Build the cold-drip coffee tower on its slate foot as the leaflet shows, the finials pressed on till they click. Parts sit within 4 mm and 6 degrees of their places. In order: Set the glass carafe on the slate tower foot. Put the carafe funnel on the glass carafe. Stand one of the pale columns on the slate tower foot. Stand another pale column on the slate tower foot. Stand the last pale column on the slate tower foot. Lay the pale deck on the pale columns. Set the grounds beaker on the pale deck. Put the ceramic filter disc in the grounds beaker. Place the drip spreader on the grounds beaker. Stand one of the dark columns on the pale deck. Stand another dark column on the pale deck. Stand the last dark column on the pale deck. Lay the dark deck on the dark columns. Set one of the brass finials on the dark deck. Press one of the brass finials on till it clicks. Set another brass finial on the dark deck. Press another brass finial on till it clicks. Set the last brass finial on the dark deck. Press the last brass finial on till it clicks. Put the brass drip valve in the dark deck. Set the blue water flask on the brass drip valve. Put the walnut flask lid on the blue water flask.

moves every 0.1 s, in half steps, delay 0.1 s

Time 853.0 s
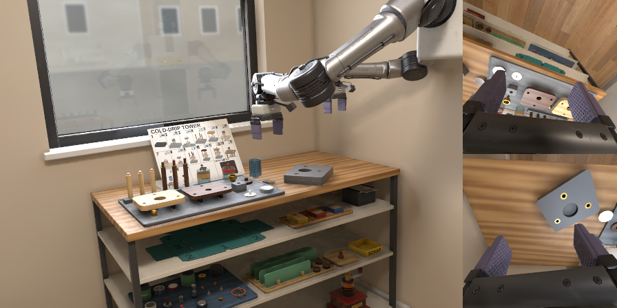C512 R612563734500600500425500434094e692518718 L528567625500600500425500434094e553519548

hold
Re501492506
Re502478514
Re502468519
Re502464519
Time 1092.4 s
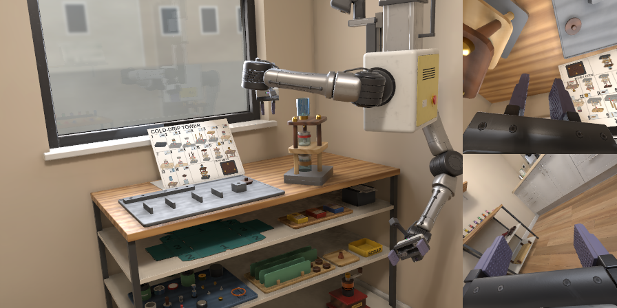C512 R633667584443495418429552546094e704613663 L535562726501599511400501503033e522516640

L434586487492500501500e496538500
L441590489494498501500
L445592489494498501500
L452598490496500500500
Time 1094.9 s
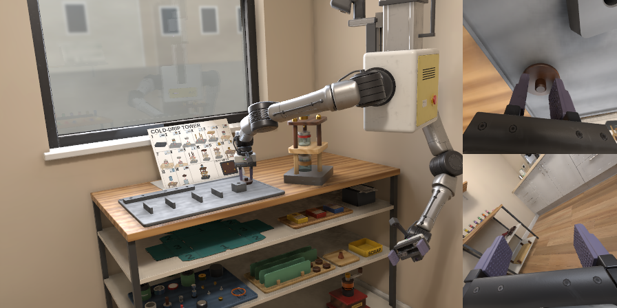C512 R633667584443495418429552546094e704613663 L509631721500600500400500503033e526553647

hold
L500500500500500500467
hold
hold
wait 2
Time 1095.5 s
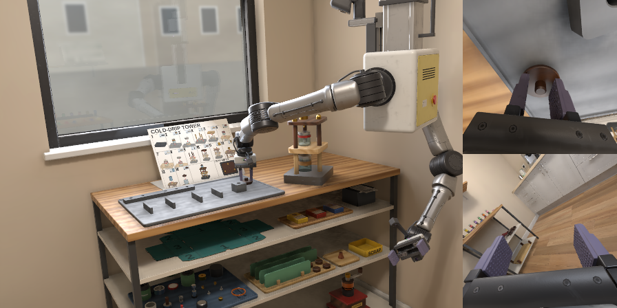C512 R633667584443495418429552546094e704613663 L509631721500600500400500503030e526553647

hold
hold
hold
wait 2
L500490500
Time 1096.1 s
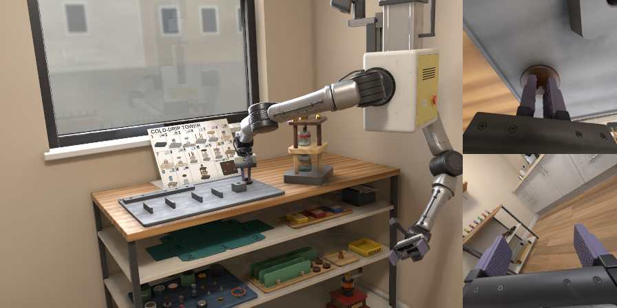C512 R633667584443495418429552546094e704613663 L509631721500600500400500503014e526553647

L500476500
L500456500
L500436500
L507416501
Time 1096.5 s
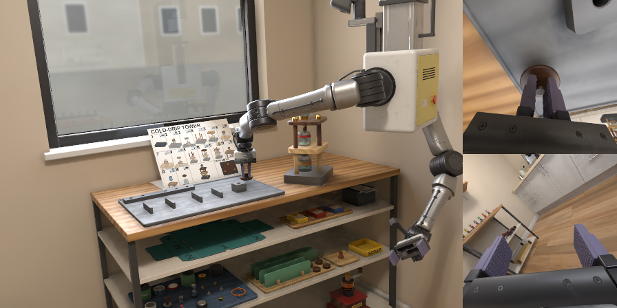C512 R633667584443495418429552546094e704613663 L509625721500600500400500503014e525551646

L512400503e484440483
L521396504e486434488
L528396503499500498500
L537400506
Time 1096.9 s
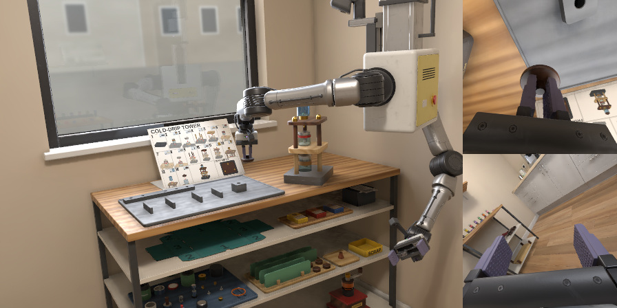C512 R633667584443495418429552546094e704613663 L514600721500600500400500503014e521536642

L543402508
L548404510500502500500
L552406510e504444505
L559410510499502498500e508442508
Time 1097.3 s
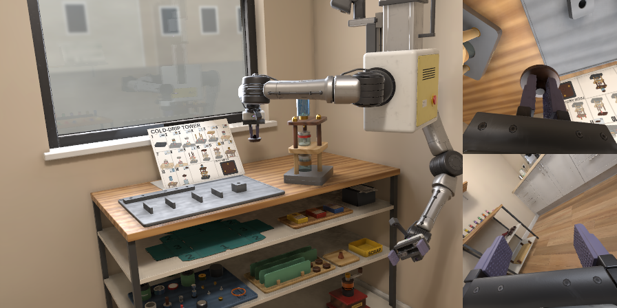C512 R633667584443495418429552546094e704613663 L522582723500600500400500504014e521528641

L564414512
L566418513
L571418513500502500500
L571420513
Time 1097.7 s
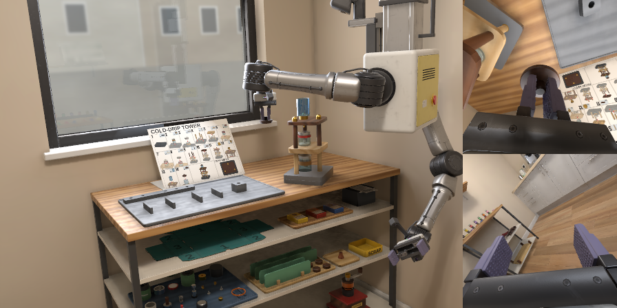C512 R633666584443495418429552546094e704614663 L536563725500600500400500504014e523516644

L574422514500502500500
L575424513e526452530
L578424514499502498500e530448529
L578428514
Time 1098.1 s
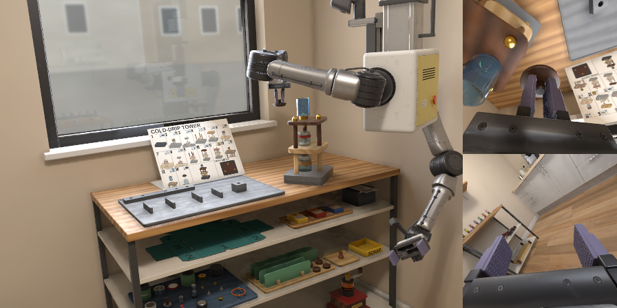C512 R634667584443495418429552546094e704614663 L553546728500600500400500506014e528507649

L579434516500502500500
L576448515
L571466513502502499500
L554496509
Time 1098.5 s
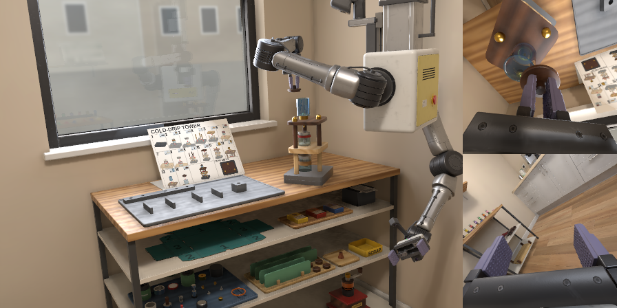C512 R633667584443495418429552546094e704613663 L569533731500600500400500507014e535497657

L535520506
L519530505
L508526503
L502514499
